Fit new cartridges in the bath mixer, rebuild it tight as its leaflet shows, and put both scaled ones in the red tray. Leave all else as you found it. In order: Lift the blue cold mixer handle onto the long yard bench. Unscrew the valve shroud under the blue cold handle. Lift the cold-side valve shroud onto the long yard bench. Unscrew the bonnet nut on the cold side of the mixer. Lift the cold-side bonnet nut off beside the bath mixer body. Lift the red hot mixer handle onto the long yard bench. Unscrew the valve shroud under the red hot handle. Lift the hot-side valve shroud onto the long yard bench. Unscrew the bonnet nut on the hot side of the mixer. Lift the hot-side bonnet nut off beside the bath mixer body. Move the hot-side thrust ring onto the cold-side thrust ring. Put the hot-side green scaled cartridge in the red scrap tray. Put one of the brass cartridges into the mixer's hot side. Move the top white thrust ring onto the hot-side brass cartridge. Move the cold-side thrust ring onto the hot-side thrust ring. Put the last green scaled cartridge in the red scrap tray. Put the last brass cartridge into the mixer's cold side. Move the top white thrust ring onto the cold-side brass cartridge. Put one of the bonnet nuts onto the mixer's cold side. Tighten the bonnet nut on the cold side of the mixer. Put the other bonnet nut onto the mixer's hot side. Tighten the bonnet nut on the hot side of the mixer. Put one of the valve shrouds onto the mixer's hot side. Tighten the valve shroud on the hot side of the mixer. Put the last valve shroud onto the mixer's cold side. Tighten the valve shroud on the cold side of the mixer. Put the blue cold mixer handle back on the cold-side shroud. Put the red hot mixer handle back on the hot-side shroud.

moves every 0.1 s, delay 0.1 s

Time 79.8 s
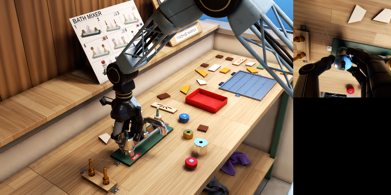C529 R484683500501600500542500591045t500467675i530521675m500536678r470522676e549536445

R502499503500448501500
R501499503499448500500
R501499503500448500500
R500499504500448500500
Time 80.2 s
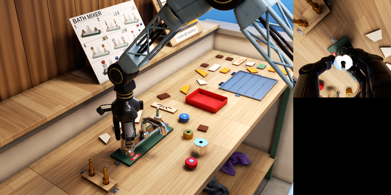C529 R484683500500600500469500595045t500468675i530521675m500536678r470522676e555535453

R500498504500448500500e516502526
R499499503500448500500
R499499503500448500500
R499498503500448500500
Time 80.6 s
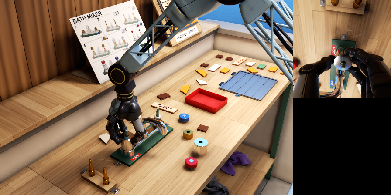C529 R485683500500600500413500549045t500467675i530521675m500536678r470522676e561535463

R498499503499448500500
R498499502499448500500
R498498502500448500500
R498498501501448500500
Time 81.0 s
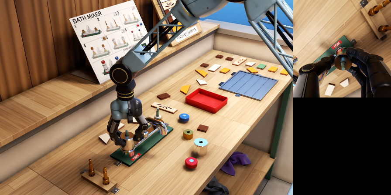C529 R485683501500600500403500477045t500468675i530521675m500537678r470522676e567537472

R498499500500448500500
R498499500500448500500
R498498500500449500500
R499498499501449500500
